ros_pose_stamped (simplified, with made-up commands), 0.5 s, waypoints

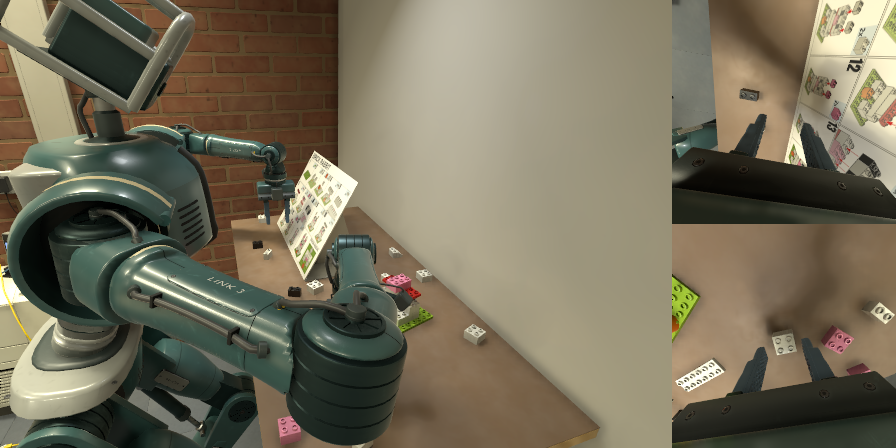R 374 -178 809, 0 0 -100, -31 -95 0, 48. L 336 402 856, -1 0 -100, 100 -5 -1, 48. Base. Camera 191 -659 1287, 28 88 -39, 95 -30 0
right_pose: {position: {x: 0.3741, y: -0.1784, z: 0.8090}, orientation: {x: 0.988, y: -0.155, z: 0.000, w: 0.002}}
right_gripper: {position: 0.0484}
left_pose: {position: {x: 0.3359, y: 0.4020, z: 0.8556}, orientation: {x: -0.726, y: -0.688, z: 0.002, w: 0.002}}
left_gripper: {position: 0.0484}
base: {forward: 0.0000, left: 0.0000, turn_left: 0.000}

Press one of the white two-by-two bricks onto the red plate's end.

right_pose: {position: {x: 0.3727, y: -0.1786, z: 0.7787}, orientation: {x: 0.988, y: -0.155, z: 0.002, w: -0.002}}
base: {forward: 0.0001, left: 0.0000, turn_left: 0.000}
